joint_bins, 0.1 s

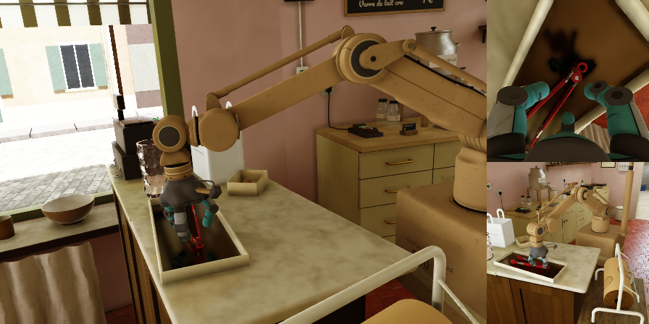R joints 7 60 111 -1 94 -20, 739 -86 54, -7 -1 -100, 97 22 -7, 57, tips 0 -41 119, 32 19 119, -33 19 119. Torso joints 198. Camera 747 740 410, -17 -95 -26, -98 19 -7

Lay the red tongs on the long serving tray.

128 121 125 128 128 128 112 128 128 128 128 128 128 128 128 128 128
